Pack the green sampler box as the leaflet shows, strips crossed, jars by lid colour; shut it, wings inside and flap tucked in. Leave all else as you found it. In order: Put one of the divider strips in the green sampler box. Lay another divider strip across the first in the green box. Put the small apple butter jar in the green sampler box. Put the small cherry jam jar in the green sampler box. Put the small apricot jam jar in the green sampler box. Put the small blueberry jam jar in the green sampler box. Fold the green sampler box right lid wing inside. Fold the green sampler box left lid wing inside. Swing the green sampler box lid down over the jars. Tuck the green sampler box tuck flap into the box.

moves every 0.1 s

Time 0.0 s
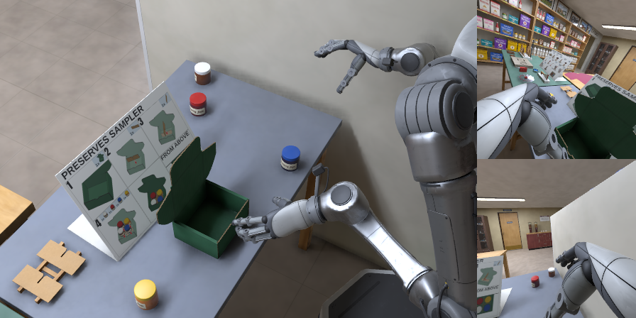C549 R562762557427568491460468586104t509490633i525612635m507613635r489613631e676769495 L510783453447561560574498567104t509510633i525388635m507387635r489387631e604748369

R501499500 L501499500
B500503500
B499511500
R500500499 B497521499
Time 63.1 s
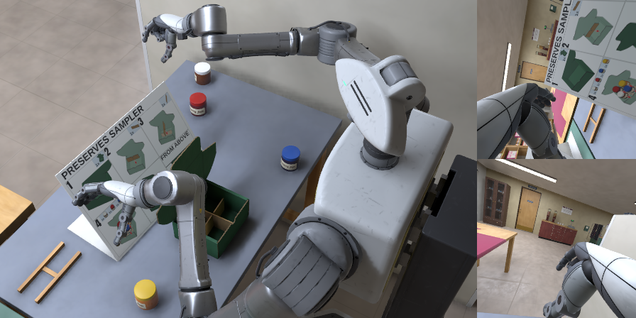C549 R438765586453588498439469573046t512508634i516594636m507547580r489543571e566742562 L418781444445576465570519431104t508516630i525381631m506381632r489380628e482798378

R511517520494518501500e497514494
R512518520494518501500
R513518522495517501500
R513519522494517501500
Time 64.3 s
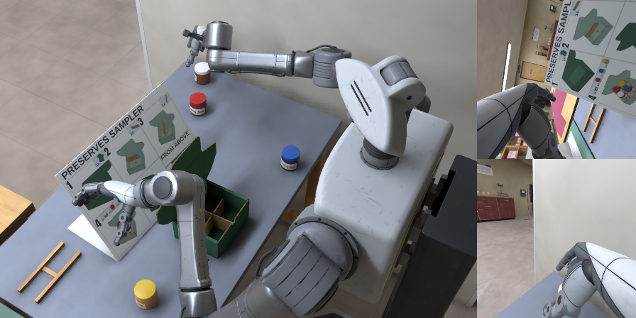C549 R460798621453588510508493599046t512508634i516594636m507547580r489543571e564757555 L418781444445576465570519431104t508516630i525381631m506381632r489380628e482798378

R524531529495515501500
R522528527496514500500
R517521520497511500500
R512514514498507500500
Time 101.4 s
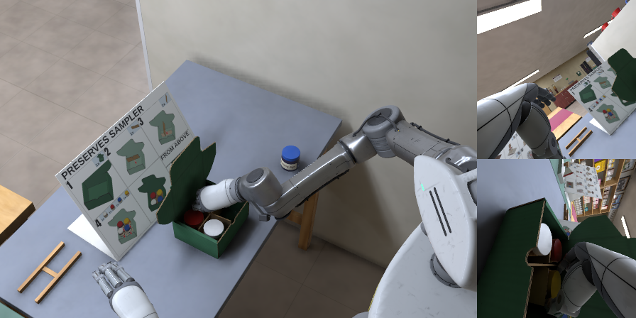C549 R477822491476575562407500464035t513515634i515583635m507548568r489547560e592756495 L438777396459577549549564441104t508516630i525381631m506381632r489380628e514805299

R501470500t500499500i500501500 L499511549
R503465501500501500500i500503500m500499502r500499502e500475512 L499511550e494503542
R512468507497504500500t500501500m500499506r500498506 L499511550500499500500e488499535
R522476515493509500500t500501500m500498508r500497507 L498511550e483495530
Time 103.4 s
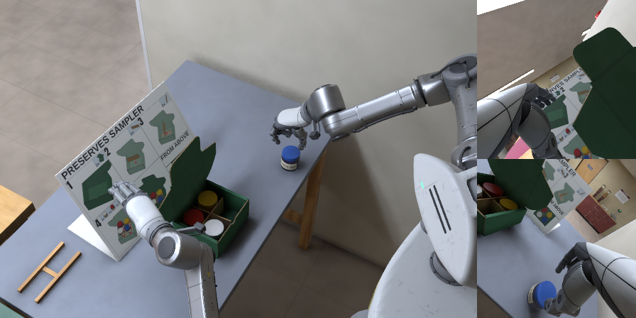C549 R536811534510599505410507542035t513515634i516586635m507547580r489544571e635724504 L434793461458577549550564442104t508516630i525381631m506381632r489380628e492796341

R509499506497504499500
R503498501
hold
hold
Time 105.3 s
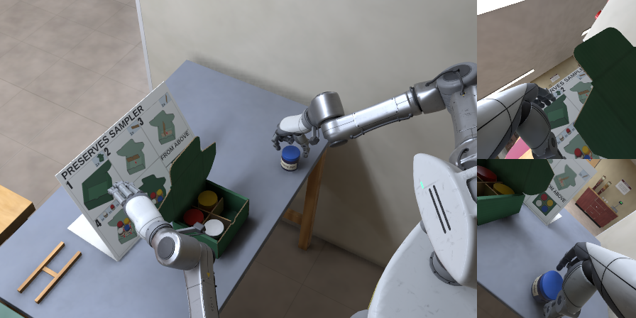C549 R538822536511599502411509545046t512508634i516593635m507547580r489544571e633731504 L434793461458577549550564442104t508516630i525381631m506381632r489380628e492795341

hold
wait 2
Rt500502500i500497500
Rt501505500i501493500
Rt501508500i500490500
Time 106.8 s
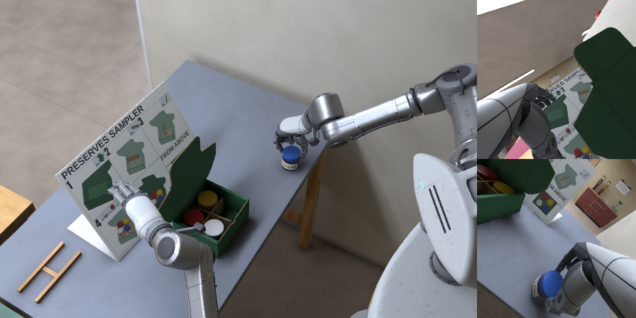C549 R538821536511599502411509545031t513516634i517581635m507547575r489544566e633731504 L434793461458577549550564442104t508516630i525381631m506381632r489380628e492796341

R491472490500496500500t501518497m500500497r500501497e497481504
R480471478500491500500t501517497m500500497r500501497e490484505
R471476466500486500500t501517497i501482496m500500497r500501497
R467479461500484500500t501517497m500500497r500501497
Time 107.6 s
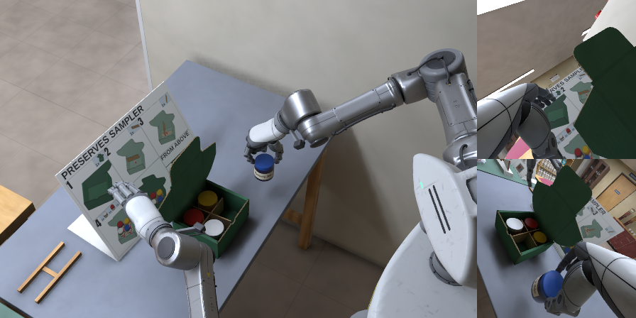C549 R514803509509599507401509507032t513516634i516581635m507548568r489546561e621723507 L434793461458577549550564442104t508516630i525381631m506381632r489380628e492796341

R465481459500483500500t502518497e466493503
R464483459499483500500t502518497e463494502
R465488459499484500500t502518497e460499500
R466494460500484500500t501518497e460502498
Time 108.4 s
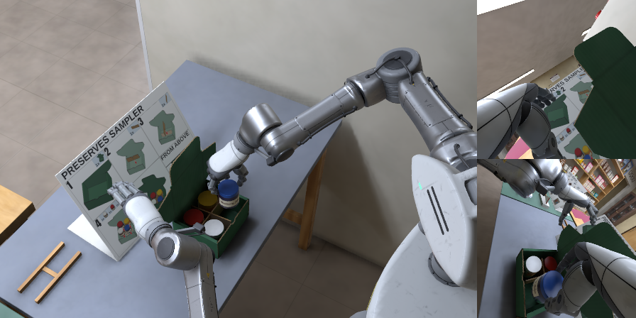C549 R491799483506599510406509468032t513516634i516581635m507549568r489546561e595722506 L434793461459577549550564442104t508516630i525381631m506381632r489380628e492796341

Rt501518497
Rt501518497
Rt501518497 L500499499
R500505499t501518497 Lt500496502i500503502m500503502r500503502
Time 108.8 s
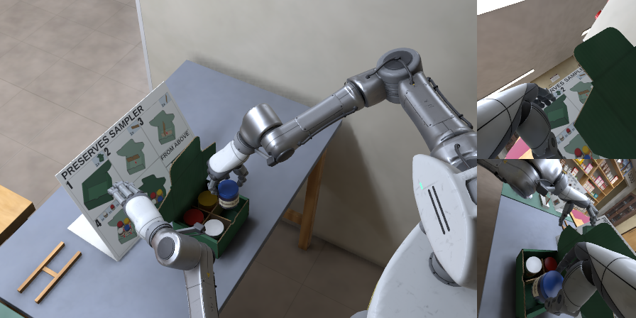C549 R492799483506599510405509469032t513516634i516581635m507549568r489546561e595722506 L434793461458577549550564442104t508516630i525381631m506381632r489380628e492796341

R499515500500501501500t501518497 Lt501493504i500506504m500507504r500507504
R500525501t501518497 Lt501490503i500509504m500510503r500509503
R500532501t501518497 Lt502489502i500511502m500511501r500510502
R500535498t501518497 Lt502490501i500511501m500510500r500510500
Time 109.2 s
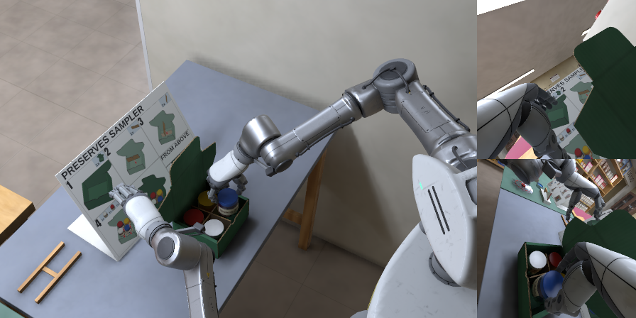C549 R491811484505599509405508469032t513516634i516581635m507549568r489546561e594729505 L434793461458577549550564442093t510503634i525394636m506394635r489392631e491796341

R500534497t501518497 Lt501497500i500509500m500510500r500511500
R500529497t501518497 Li500509500m500510500r500511500
R500520498t501518497 Lt500499500i500509500m500511500r500510500
R500511498t501518497 Lt501494500i500510500m500511500r500510500
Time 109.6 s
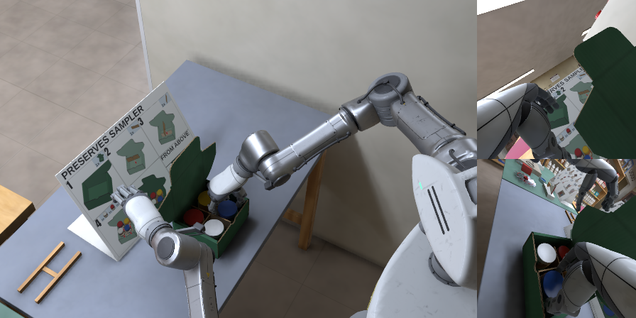C549 R491822483505599509405508469032t513516634i516581635m507549568r489546561e593738503 L434793461458577549550564442078t510500634i525406635m506407635r489406631e491796341

Rt501518497 Lt501491500i500510500m500505500r500505500
R502501499500501500500t501517498i502483497 Lt502490500i500505500m500505500r500505500
Rt501518498 Lt502490500i500503500r500504500
Rt501518498 Lt500499500m500501500
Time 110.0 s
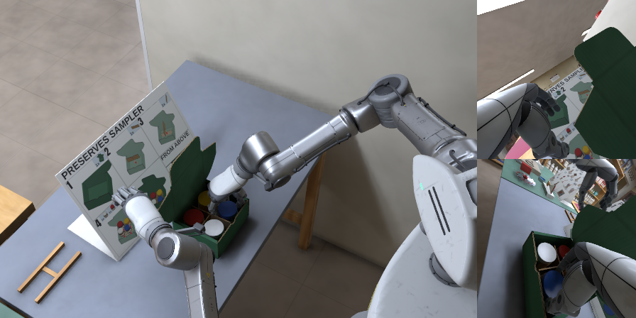C549 R491822483505599509405508470032t513516634i516581635m507549568r489546561e593739502 L434793461458577549550564442058t512488634i525413636m506414635r489413631e492796341

Rt501518498 Lt500495500i500505500m500503500
Rt501514498i501487498 Lt500498500i500501500m500501500
Rt500505500i500495500 Lt501495500
Rt500499500i500501500
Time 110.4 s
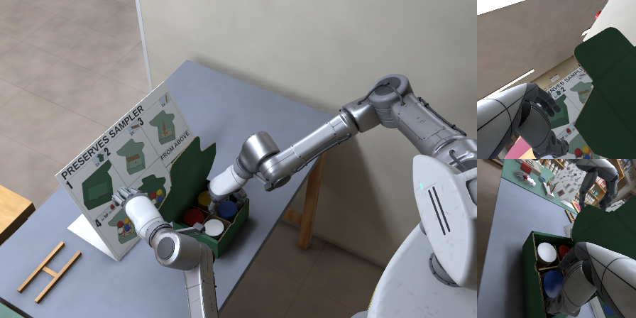C549 R491822483505599510405508470034t513516634i516582636m507549568r489546561e593739502 L434793461458577549550564442054t513485634i525415636m506415635r489413631e491796341

hold
Rt500499500
Rt500499500i501500500
R501497499t500498500i500501500
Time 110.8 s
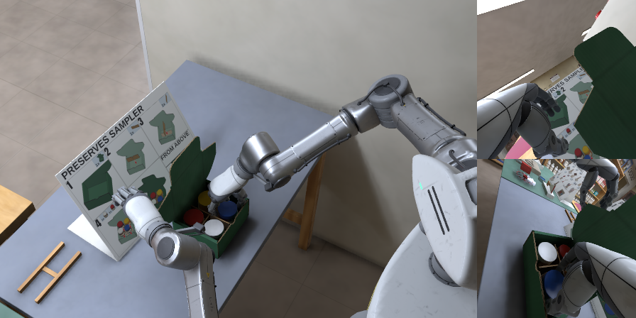C549 R491823483505599509405508470036t513514634i516584635m507549568r489546561e593739502 L434793461459577549550564442053t513484634i525415636m506415635r489413631e491796341

R500489499
R500479499t500500499
R500469499t500501500m500500501e498479505
R501463500t500502500i500501500m500499506r500498505e500474506
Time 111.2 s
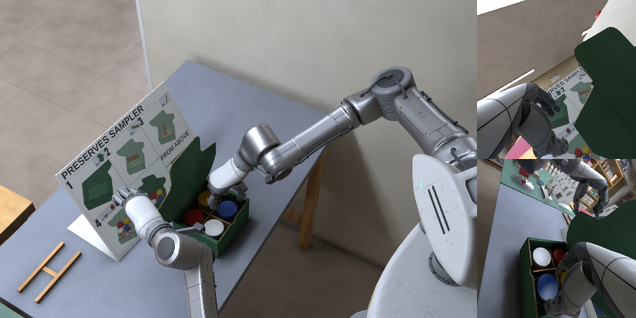C549 R491813483505599509405508470036t513514634i516585635m507549568r489546561e594734504 L434793461458577549550564442053t513484634i525415636m506415635r489413631e492796341

R503458508500501502500r500499506e507471507
R507456516499502503500i500501500m500500506r500499506e514473507
R510456525499503505500m500500506r500499506e522472507
R511458530499503507500m500499506
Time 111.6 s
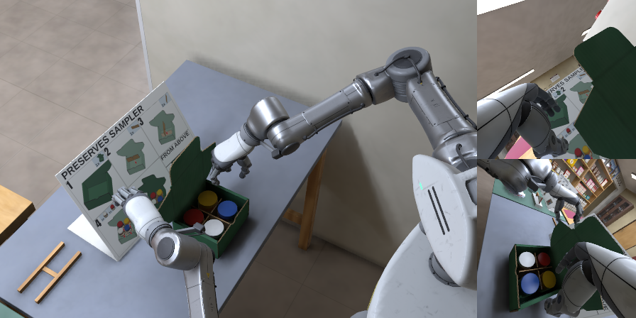C549 R494795492499600509404502473035t513515634i516586635m507548577r489544569e601722507 L434793461459577549550564442053t513484634i525415636m506415635r489413631e492796341

R511462535499504508500
R509465537498505509500
R506474539498507512500
R502484541498508514500
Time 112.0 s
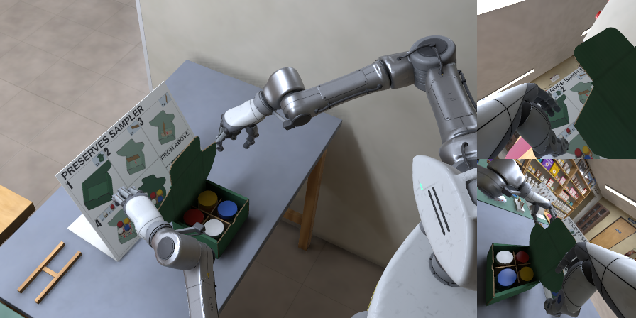C549 R496783508484599506403486482035t513515634i516586635m507547580r489544571e612715508 L434793461458577549550564442053t513484634i525415636m506415635r489413631e491796341

R497496539498509515500r500500501
R493505536498509516500
R490512532498509516500
R488515529499509516500
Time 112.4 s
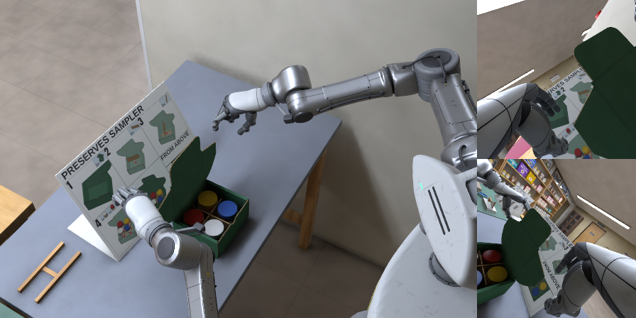C549 R491785524464593506407464495035t513515634i516586635m507547580r489544572e617723507 L434793461459577549550564442053t513484634i525415636m506415635r489413631e491796341

R484516524499509517500
R480516519498509517500
R473515509498509516500
R468513501499509515500
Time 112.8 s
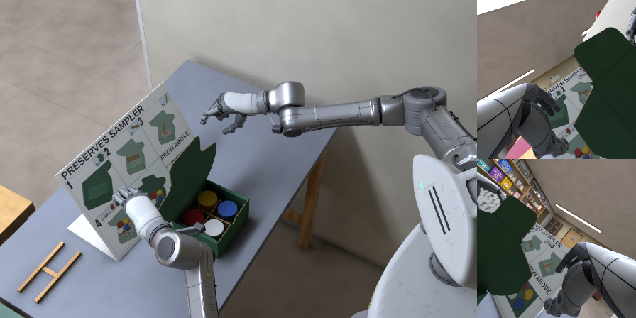C549 R481790531444583508418444507035t513515634i516586635m507547580r489544572e614747502 L434793461458577549550564442053t513484634i525415636m506415635r489413631e491796341

R472511496499508512500
R479508495500506508500
R488503495500503504500
R496501496500501502500
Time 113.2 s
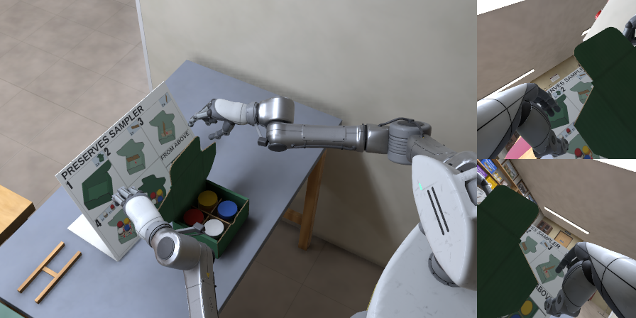C549 R473793530437577511424436513035t513515634i516586635m507547580r489544572e606765492 L434793461459577549550564442053t513484634i525415636m506415635r489413631e491796341

hold
hold
hold
hold
R493501492i500499500 L501501508
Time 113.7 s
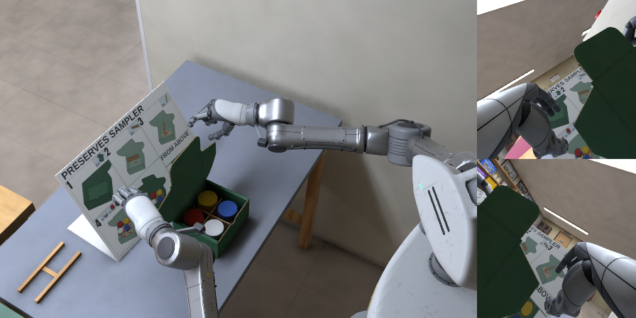C549 R473793530437577511424436513035t513515634i516586635m507547580r489544572e606766492 L434793461458577549550564442053t513484634i525415636m506415635r489413631e491796341

R487503485500501500500t500505500i501494500m500500499r500500498 L503503517500501500500e495491514
R493503483t500500501i501500500m500500501r501500500 L508503515e492490509
R503502483t500499500i500502500m500500501 L512502505e497496502
R511499485t500499500r500500501 L516500497
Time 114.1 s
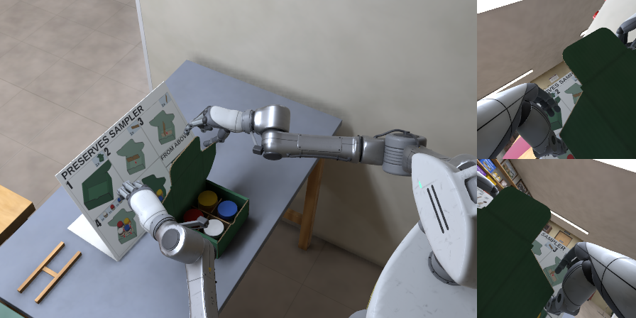C549 R470795524437577511424436514033t513516634i517584635m507547580r490544571e605772487 L436794466459577549549564441053t513484634i525415636m506415635r489414631e490794344

R514498487 L517498493
R512499487 L516499493500501500500
R509499486 L516500496
R507499484499499500500 L516499498501501499500e500501498
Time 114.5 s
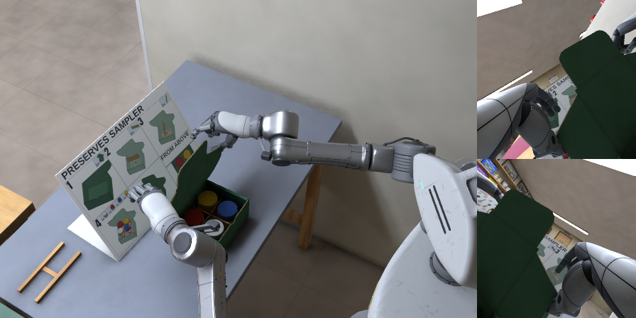C549 R476795519437577512424436514035t513515634i516585635m507547580r489544572e610775484 L443794464459577549549564441054t513485634i525415636m506415635r489414631e493796342

R506499482496498499500 L518498500502502497500e498500498
R504499480494496499500 L518499502502503494500
R503499480492495499500 L518500504502504492500
R501499481488493498500t501503500 L517500505503506489500t500497500
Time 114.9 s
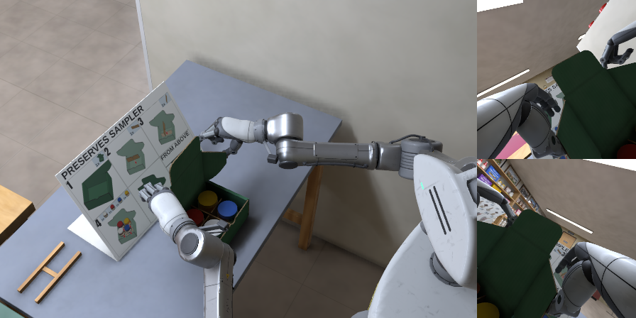C549 R478794512438578503423438514036t513514634i516585635m507547580r489544572e614773487 L451794465467578553550562440054t513485634i525415636m506415635r489414631e493796340

R499499482486492497500 L515499506504508486500
R498497485485491497500t501503500 L510497505504509485500
R498496487485490497500 L507495503505509486500
R497496490487491497500 L504495501504508488500
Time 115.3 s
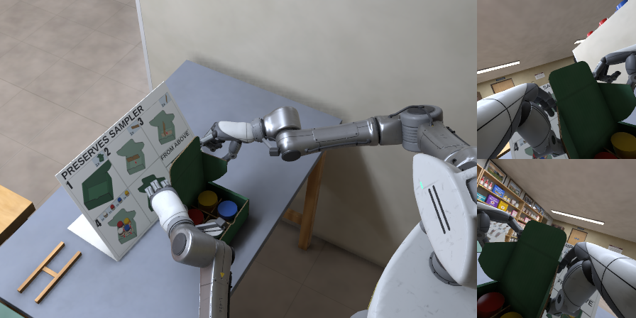C549 R478795504442579478418444516035t513515634i516586635m507547580r489544572e612753499 L456794468490579561554555437053t513484634i525415636m506415635r489414631e488794338

R501496498490495497500e466414528 L502497500503507490500
R504496503491496497500e466432515 L502497500503506491500
R503497499490494497500e462450506 L503497500503506489500
R501498496487492497500 L503498501504508487500t500498500
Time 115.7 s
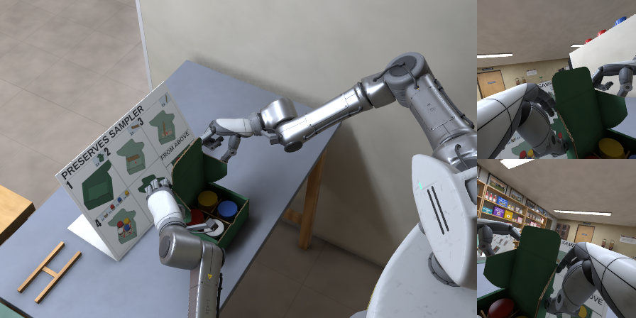C549 R478793504447576462415449517034t513516634i516586635m507547580r489544572e600724507 L458793469508576564556550434053t513484634i525415636m506415635r489414631e482791336

R499500496485491496500 L501499501504509486500
R499501496485490496500 L500499501504509485500
R499500495486490497500 L500498501504509486500
R500499495488492497500 L500498501504507488500t500497500
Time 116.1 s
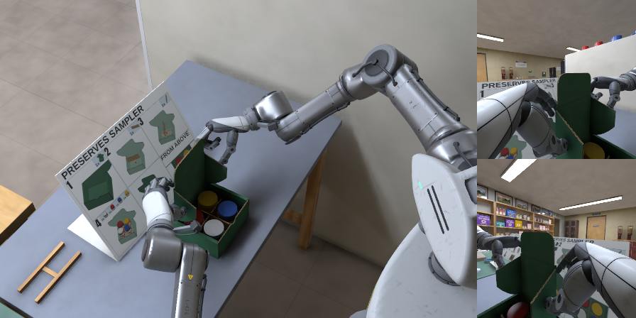C549 R478793503457568440411457514033t513517634i516586635m507547580r489544572e586719505 L459793471532568566556543429053t513484634i525415636m506415635r489414631e472783333

R500499496492495498500 L500498500503504492500
L501499499501502497500
hold
Rt500500499 Lt500498499
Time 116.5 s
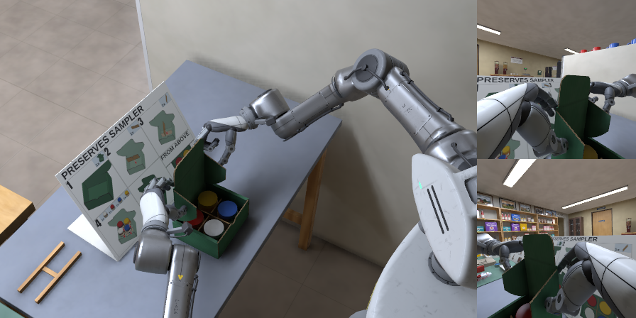C549 R478793502462564434409460513033t513517634i516586635m507547580r489544572e582720503 L459793471539564566556541428052t513483634i525415636m506415635r489414631e468780332

hold
R504500495 L505500497
R509503491 L511502494
R514505488t500500501 L516505492500499500500t500499500
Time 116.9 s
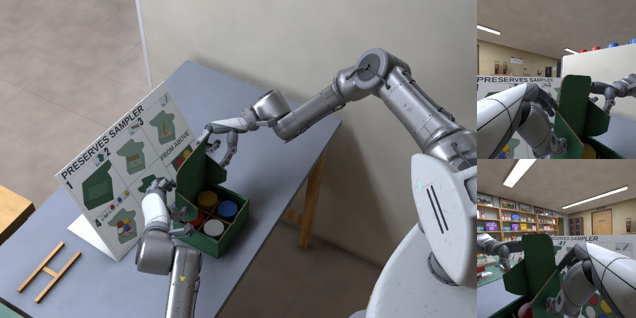C549 R479794500462564434410459513033t513516633i516586635m507547580r489544572e584719504 L461793470539564566556541428052t513483633i525415636m506415635r489414631e470781331

R516507487 L518508491
R516509488e508502501 L517510491
R515512490 L516512491
R513515491 L514515490t500500501
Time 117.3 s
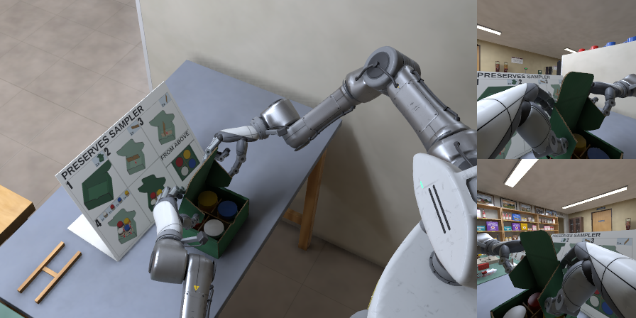C549 R486798496461564434410459513034t513516634i516587635m507547580r489544572e589720505 L468797466538564566556541428052t513483634i525414636m506415635r489414631e476787328

R512516492 L512517491t500501501
R510515494t500501500i500498500 L509516493
R508515495t500505499i500494499m500500498r500500499 L507515494
R505511496t501510499i501489499m500500496r500500497 L505510496
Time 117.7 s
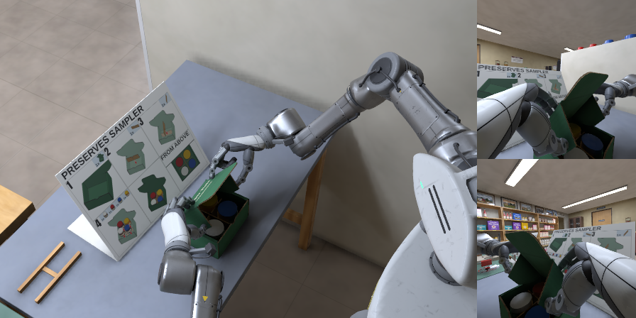C549 R490804494461564434410459513034t513517634i516587635m507547580r489544571e591724505 L472804464538564566556541428053t513484634i525414636m506415635r489414631e481791325

Rt501512499i501487499 L502505498
Rt500507499i501491499m500500497r500500497
R500500499t500503500m500500497r500500497 Lt500499499
Rt499500500i499496500m500500497r500500497
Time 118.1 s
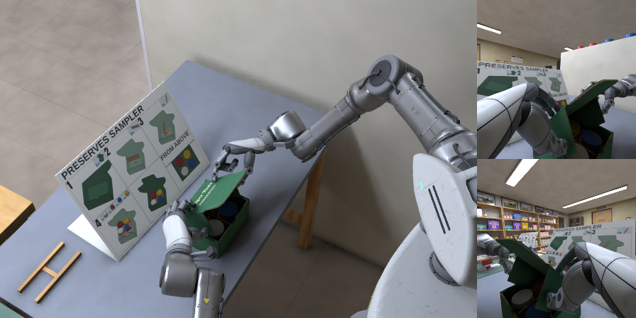C549 R490806494461564434410459513024t514524633i517581635m507547575r489544567e591726505 L472806463538564566556541428055t513485634i525414636m506415635r489414631e482792325

Rt499498500i499498500m500500497r500500497
Ri499499500m500501498r500501498
Rt499497500i500499500m500500501r500501500 Lt500498500
Ri499500500m500500502r500500502
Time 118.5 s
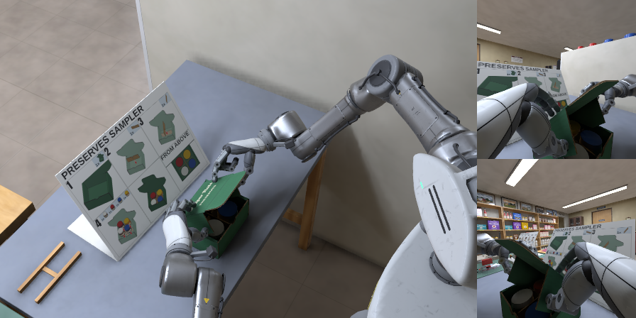C549 R491806494461564434410459513027t514522634i516582635m507547573r489544565e591726505 L472806463538564566556541428055t513485634i525414636m506415635r489414631e482792325

Rt499498500m500500503r500500503 Lt500497500
Rm500500503
Rt500499500i501500500r500500502 L501499500
Rt500498500i501500500m500500502 L499497498t500499500i500498500m500498500r500498500
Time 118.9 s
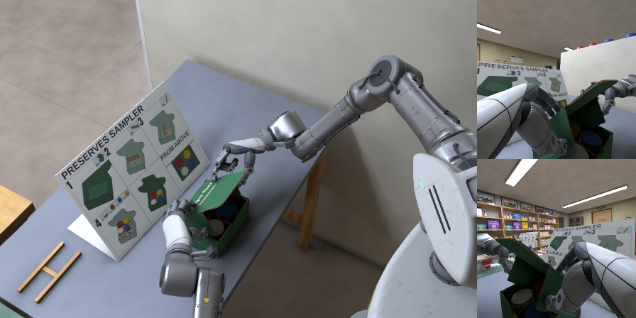C549 R491806494461564434410459513029t514520634i516583635m507547577r489544568e591725505 L473806463538564566556541428054t513484634i525414636m506415635r489414631e482792325

R502499499498502501500t499495500i500504500r500499502 L493492493t500500501
R503499500497504502500t498490500i500509500m500500502r500499502 L485485487500499500500
R504499499496506502500t498488500i500511500m500500503r500499503 L477480480497497502500t500501500e480487485
R504500499496506502500t498490500i500509500r500500502 L474476476494494504500t500501500e482487484
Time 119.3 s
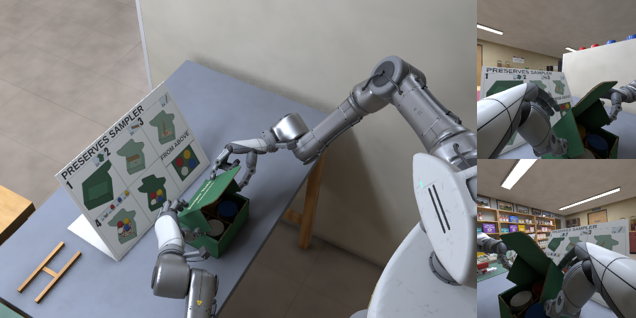C549 R491806495457561433411458519043t512510634i516593635m507547579r489543570e594727505 L467801459536566566557540428056t513485635i525413636m506413635r489412631e477789321

R504501498496506503500t499492500 L479473480492491506500e490493493
R504502499497506503500t500497500 L487471489490488508500t500501500e497497506
R505502499497506502500t500501500i500499500 L497470501489487509500e499499523
R505501500496506502500 L504466510489487509500
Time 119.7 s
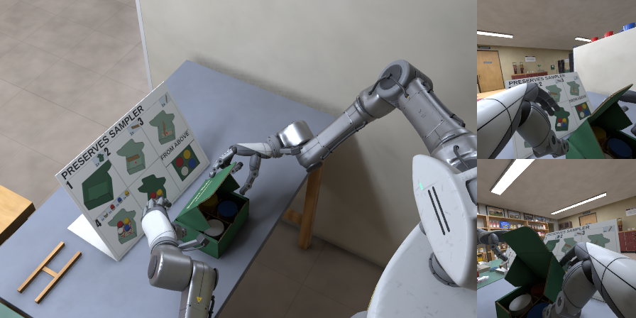C549 R492807494449556434415457529053t511504634i516600635m507547580r489543571e599730505 L459790453519577560564537433057t513486634i525412636m506413635r489412631e475787322

R505502500496505502500t500501500i500496500 L510466517488487509500
R506502501497505502500 L515467522488487509500
R505500501497506502500i500494500 L521471528488487509500
R503500500497506502500i499494501 L526476534488487509500
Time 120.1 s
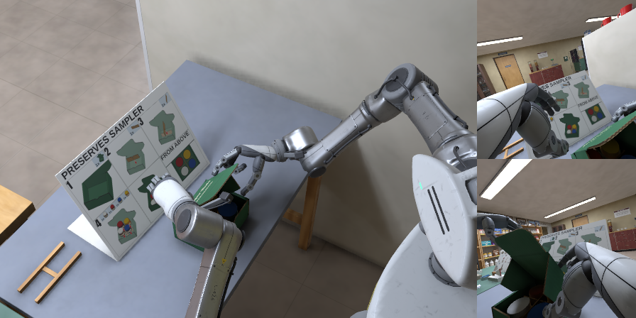C549 R494807495442551436419456538052t511505634i517600635m507547580r489543571e603733505 L463777462499588548572534440057t513486634i525412636m506413635r489412631e475783344

R499502497i499493501e497506498 L532484539490489508500e512477568
R494504493499501501500e490506498 L533492539492492506500e505470558
R490506490 L526497531494494504500e499469543
R489506489i500494500 L516499519497496503500e497475528
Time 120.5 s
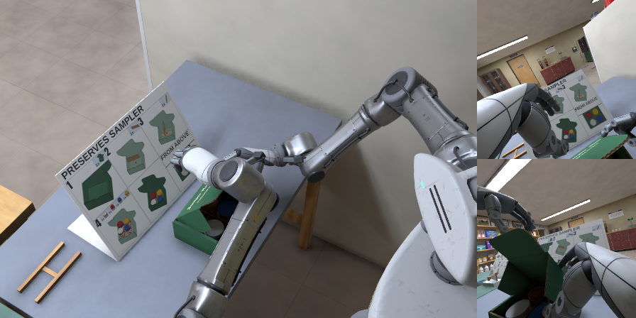C549 R492809494439548437421455542051t511505634i516598635m507547580r489543571e601736505 L475773477485592535577533446057t513486634i525412636m506413635r489412631e477772368

R492503493500500499500 L508499508e498486514
R495500495
L502498499500500500500
Ri501496501 L501499499
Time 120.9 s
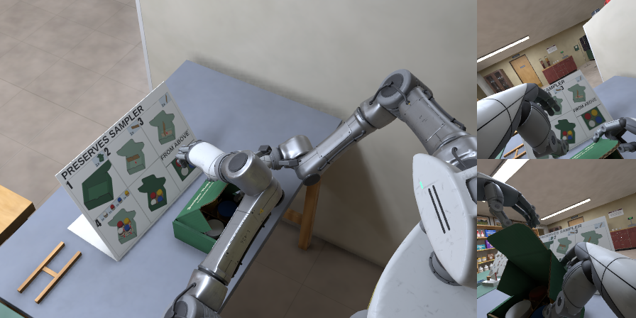C549 R489810492440548437421456542050t511505634i515595635m507547580r489543571e600737504 L477773480483592534578534447057t513486634i525412636m506413635r489412631e477769371

Ri501497501
hold
hold
hold
Ri500498500 L499499497
